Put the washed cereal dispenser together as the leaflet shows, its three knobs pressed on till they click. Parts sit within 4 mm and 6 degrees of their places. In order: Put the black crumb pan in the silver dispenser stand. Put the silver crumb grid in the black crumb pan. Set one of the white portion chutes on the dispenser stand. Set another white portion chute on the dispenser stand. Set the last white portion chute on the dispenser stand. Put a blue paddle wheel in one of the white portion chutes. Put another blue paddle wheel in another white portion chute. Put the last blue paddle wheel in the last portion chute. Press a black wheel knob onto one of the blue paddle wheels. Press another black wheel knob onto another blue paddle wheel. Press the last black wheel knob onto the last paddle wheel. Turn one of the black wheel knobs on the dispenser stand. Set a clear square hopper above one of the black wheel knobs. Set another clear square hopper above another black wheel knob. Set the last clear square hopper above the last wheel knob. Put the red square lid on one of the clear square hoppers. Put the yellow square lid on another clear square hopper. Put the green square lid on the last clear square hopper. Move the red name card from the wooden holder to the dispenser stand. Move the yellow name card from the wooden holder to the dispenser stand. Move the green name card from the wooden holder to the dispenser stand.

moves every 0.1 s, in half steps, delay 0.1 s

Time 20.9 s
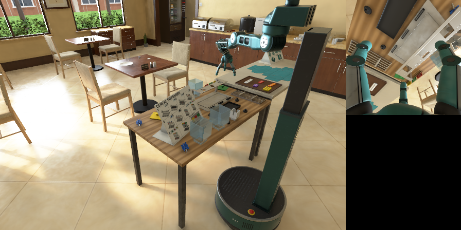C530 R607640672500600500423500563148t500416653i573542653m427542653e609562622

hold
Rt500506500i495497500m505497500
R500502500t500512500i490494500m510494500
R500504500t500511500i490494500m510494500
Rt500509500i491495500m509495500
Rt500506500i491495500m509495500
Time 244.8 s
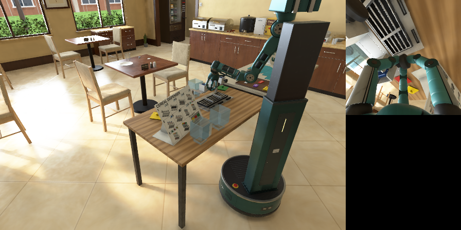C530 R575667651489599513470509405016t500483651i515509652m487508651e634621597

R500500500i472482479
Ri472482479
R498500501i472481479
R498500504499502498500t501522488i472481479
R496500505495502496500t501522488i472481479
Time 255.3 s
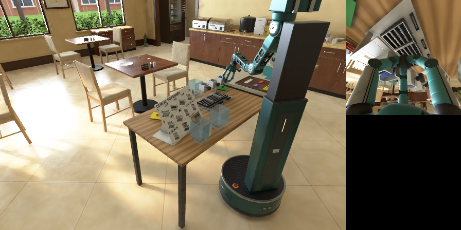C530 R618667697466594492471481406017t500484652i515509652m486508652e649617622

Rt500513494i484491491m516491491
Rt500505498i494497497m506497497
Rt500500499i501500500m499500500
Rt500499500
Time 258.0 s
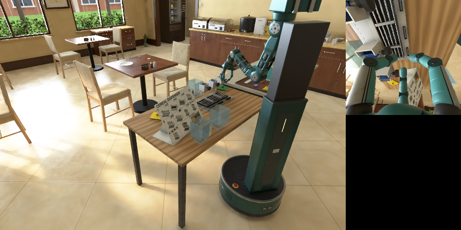C530 R603653663483598495509496401032t500476653i521512653m478512653e649624601

R445510381505464490500
R447508380504464491500
R450506378502462492500
R453502379503462493500
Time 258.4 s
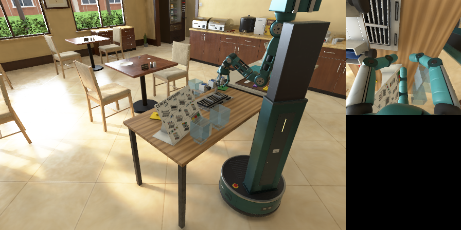C530 R591655636493600496537499407032t500476653i521512653m478512653e651626590

R455500378503462493500
R458498376505462492500
R460496375505462492500
R460496375502462492500
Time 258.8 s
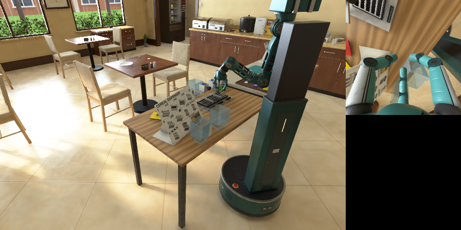C530 R582655609500600500562500422032t500476653i521512653m478512653e652626586

R461498374503460489500
R461500374503458489500
R462504376504460491500
R466514385504464491500
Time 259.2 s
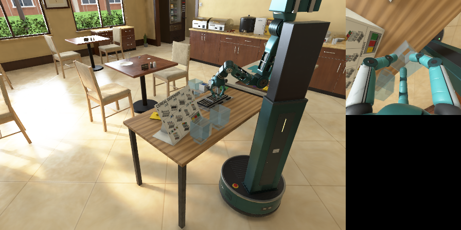C530 R574654582507600505583497444032t500476653i521512653m478512653e644625582

R469524402503468489500
R478538436500478493500
R488546468498488497500
R496544489
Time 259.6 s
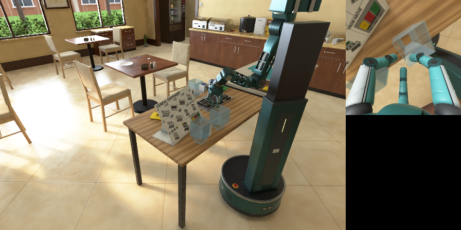C530 R569661564512599510592492462032t500476653i521512653m478512653e636622575

R499534498498500501500
R500522500
R500510500
hold
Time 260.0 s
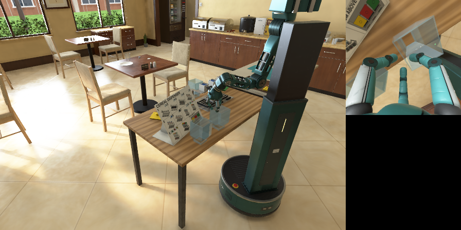C530 R568668563512599510593492463032t500476653i521512653m478512653e637623575

hold
hold
R503510501t500503500i497498500m503499500
R504522500t500505500i495497500m504497500
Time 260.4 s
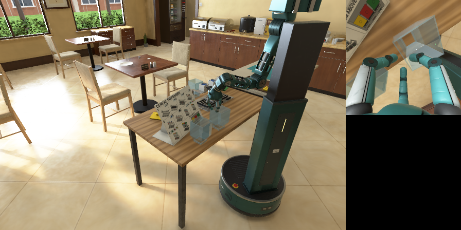C530 R568668563512599509593492463032t500476653i521512653m478512653e637623575

R502534499t500505500
R499538498t500505500i495497500m505497500
R500538500t500505500i495497500m505497500
R500534500t500505500i495497500m505497500
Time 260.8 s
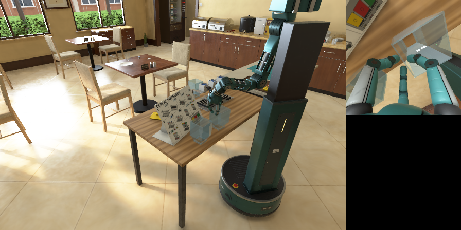C530 R569675563512599510593492463020t500482653i515509653m484509653e639623576

R501524502t500505500i495497500m505497500
R500514500t500505500i495497500m505497500
R500506500t500505500i495497500m505497500
Rt500505500i498499499m505497500
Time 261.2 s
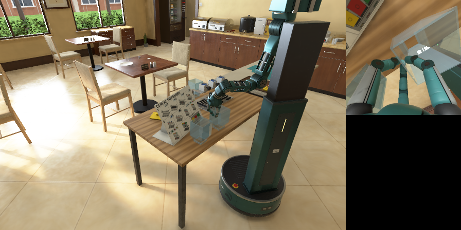C530 R569680563512599510593492463007t500489653i510506654m489506653e639623576

Rt500506500m506497500
Rt500505498i492495496m506496497
Rt500512492i481489488m516491488
Rt500517488i474485482m522487482
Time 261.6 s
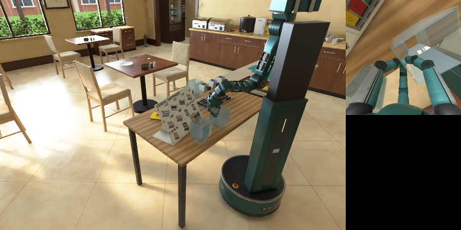C530 R568680563512599510593492463002t500492653i510506654m493504653e639623576

R500496500
R500482500t500516490i474485481
R499464503t500516490m522487483
R503444517500506500500i473484481
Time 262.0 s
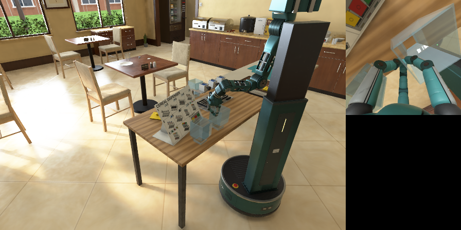C530 R569678563512599509593492463000t500494651i510506653m494504652e639623576

R507430538500514500500t500517490i472484480m523487482
R511426573500526500500t500518488i471483478m524486480
R515428603502538499500t500520486i468482474m527485477
R516436619502542499500t500521486i467481473m528484476
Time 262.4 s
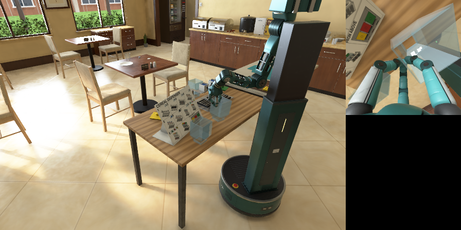C530 R570663575512599507586493450000t500494651i510506653m494503652e640623578

R514442624500544500500
R512446628502544499500
R510450629502544499500
R508452630502542499500
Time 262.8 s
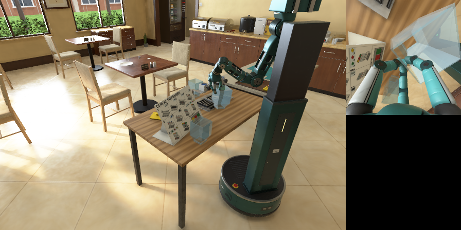C530 R574651602513599502565493425000t500494651i510505653m494503652e637623584

R505452632503540498500
R502452632503540498500
R502450632502540499500
R499448631502538499500
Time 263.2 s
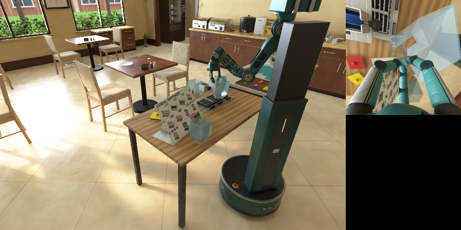C530 R575640630513599498539493408000t500494651i510505653m494503652e628619595

R497446630502536499500
R497446628502538499500
R497446628502538499500
R497448630501538497500
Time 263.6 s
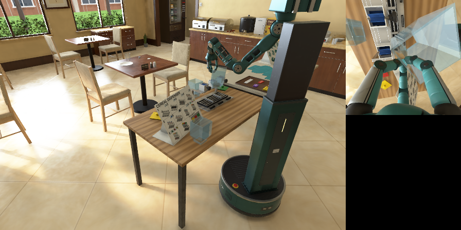C530 R575629659513599494511492401000t500494651i510505653m494503652e617609612

R497450630501540497500
R497460623502540499500
R498472613502536499500
R499496584502526499500
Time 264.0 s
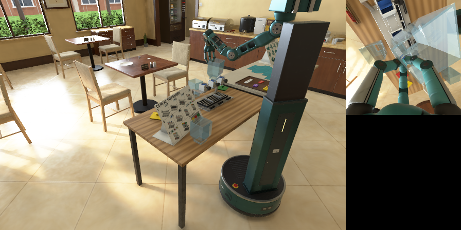C530 R575620686512599489481492402000t500494651i510505653m494503652e609591631

R499516552502516499500
R499528522502508499500
R498530504
R498520497
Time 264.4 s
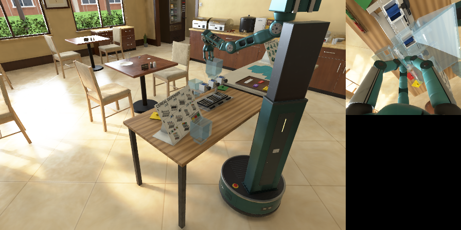C530 R575624697511599488470492405000t500494651i510505653m494503652e608580640

R499508498501500502500
hold
hold
hold
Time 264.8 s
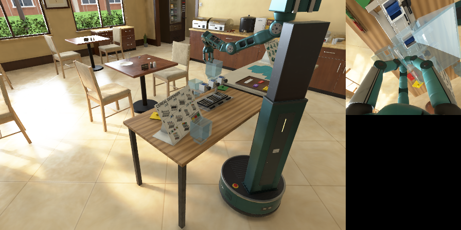C530 R575626696510599489470492405000t500494651i509505653m494503652e608581639

R499498498499500498500
hold
hold
R502498499
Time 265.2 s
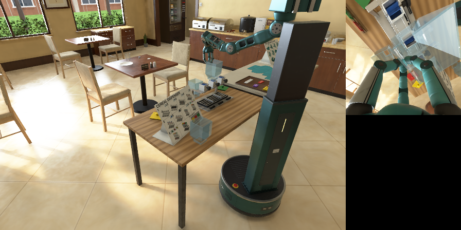C530 R575626696511599489470492405000t500494651i510505653m494503652e608581639

R503498501497502499500
R503500501495504499500
R501500502493506497500
R501500502493508497500
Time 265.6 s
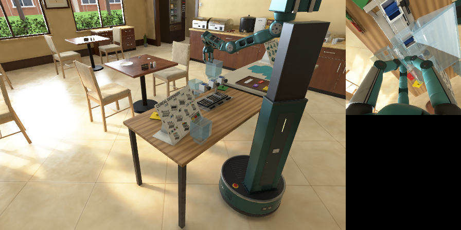C530 R575626696511598486468490406000t500494651i510505653m494503652e608580640

R503504501495506499500
R503508501
R503508501497502499500
R500508500
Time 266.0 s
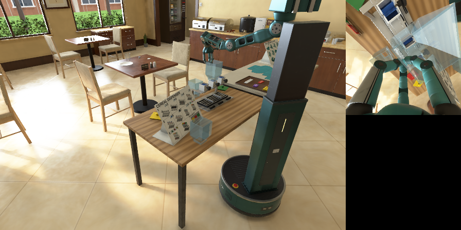C530 R575628697511598482465487407000t500494651i510506653m494503652e607576642

R500508500
R499510498
R499510498
R500508500
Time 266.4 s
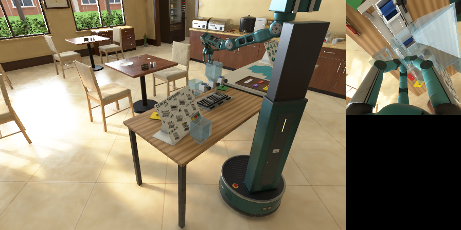C530 R575630697511598482464487408000t500494651i510506653m494503652e607575642

R502508499
R502508499
R502508499
hold
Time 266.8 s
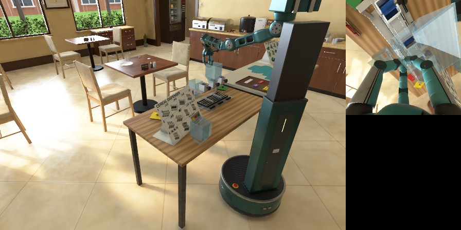C530 R575632697511598482464487407000t500494651i509505653m494503652e607575642

hold
R500498500
hold
hold
hold
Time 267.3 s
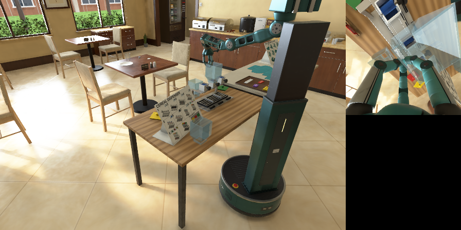C530 R575632697511598482464487408000t500494651i510505653m494503652e607575642

hold
hold
R502500499t500518488i471483477m524486480
Rt500506495i484491488m511493490
Rt500492500i501500497m495503499
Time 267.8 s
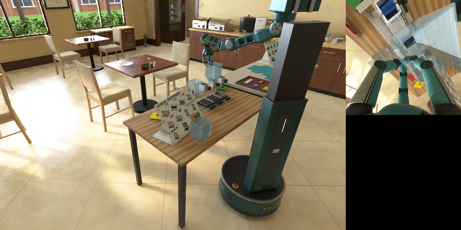C530 R575632697511598482464487407000t500494651i510506653m494503652e607575642

Rt500487502i507504499m489506501
Rt500488502i508504500
Rt500491502i507504501
Rt500497501i503502501
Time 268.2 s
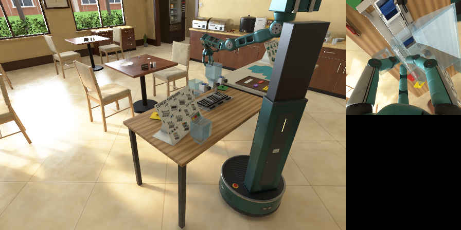C530 R575632697511598482464487408017t500483652i515508652m486508652e607575642

Rt500500501i500500501
Rt500501500i499499500
hold
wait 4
R500484500t500495500i504503500m495503500
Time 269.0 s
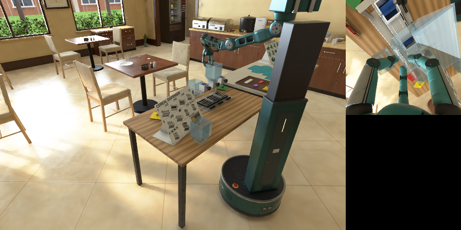C530 R575632697512598482464487408022t500481653i517510653m483510652e607575642

R500464500t500494500i505503500
R500446500
R501438497
R494442487500496500500
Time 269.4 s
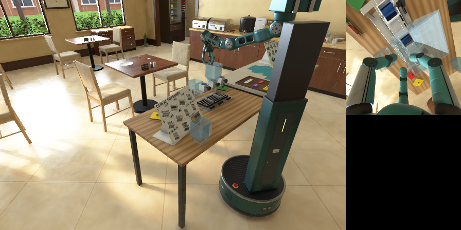C530 R575623697511598482464487408033t500475653i521512653m479512652e607574642

R487452471501494502500
R471470440502488503500
R456488407503482505500
R450506386504480507500
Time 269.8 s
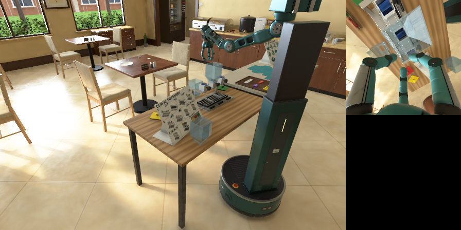C530 R570615687510598484471488405034t500475653i522513653m478512652e605577639

R447518378502478508500
R452530377501478506500
R455536378501480506500
R460542379501482506500
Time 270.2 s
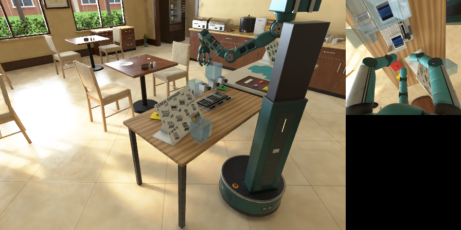C530 R559619660507599489488490401034t500475653i522513653m478512652e602591622

R466546378501484506500
R472548377501486506500
R477548376501486506500
R481548376500486504500
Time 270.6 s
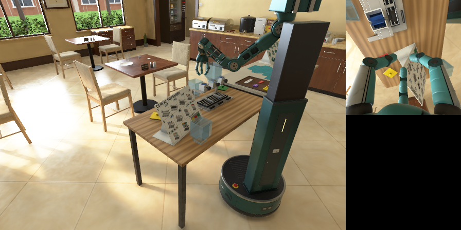C530 R551629633503600492500492400034t500475653i522513653m478512652e604602605

R487546374499488505500
R492544374497490507500
R496542374497490507500
R502540371499490505500
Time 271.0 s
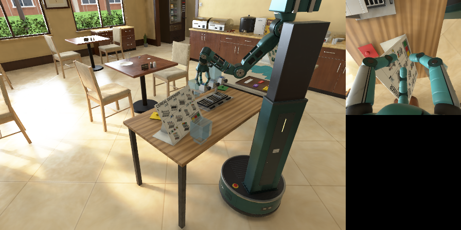C530 R548639605500600492510492401034t500475653i522513653m478512652e609609590

R503536370499492505500
R505532369497492507500
R506532370495490508500
R506532370498490508500
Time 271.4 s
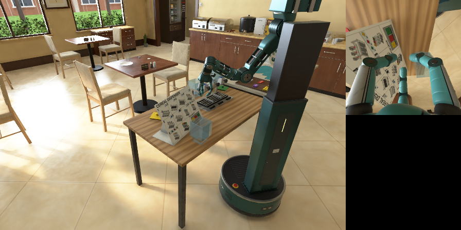C530 R549647576495600491517492402034t500475653i522513653m478512652e614613577

R506532370498492508500
R506534378497492507500
R506540389497490507500
R502548422
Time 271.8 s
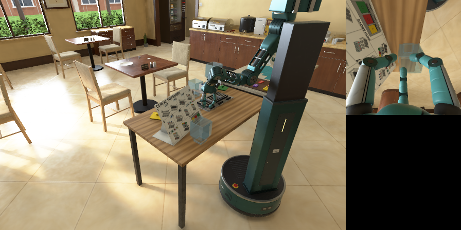C530 R550655548491599490524492403034t500475653i522513653m478513652e617612566

R500552458499496503500
R500548484
R501538497498500501500
R501522502
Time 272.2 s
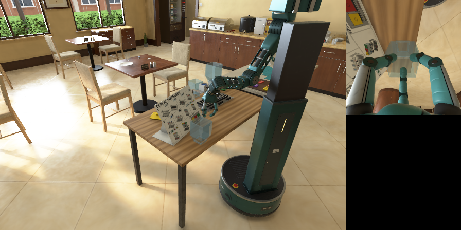C530 R550666540489599490527493404034t500475653i522513653m478513652e618612561

R501508502
R500502500
hold
hold
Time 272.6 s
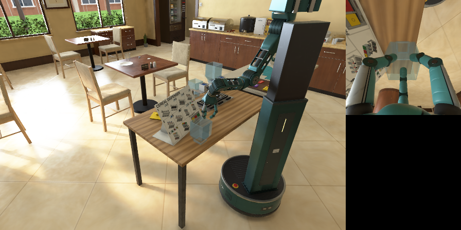C530 R550668540489599489527492404034t500475653i522513653m478513653e619612561

hold
R497508502t500506500i495497500m504497500
R495518503
R497530502t500506500i495497500m504497500
R498538501t500506500i495497500m505497500
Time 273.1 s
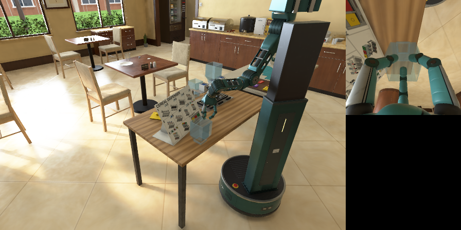C530 R549670540489599489527492404026t500479653i519511653m481511653e618612561

R498538501t500506500i495497500
R501534502t500506500i495497500m505497500
R503524501t500506500i495497500m505497500
R500514500t500506500i495497500m505497500
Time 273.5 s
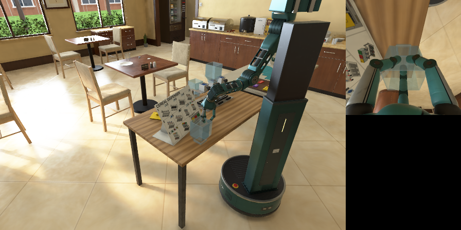C530 R549678540489599489527492404014t500486653i513508653m486508653e617611561

R500506500t500506499i494497499m505497499
Rt500506499i494497499m503498499
Rt500505498i494497497m506496497
Rt500513492i484491489m518490489
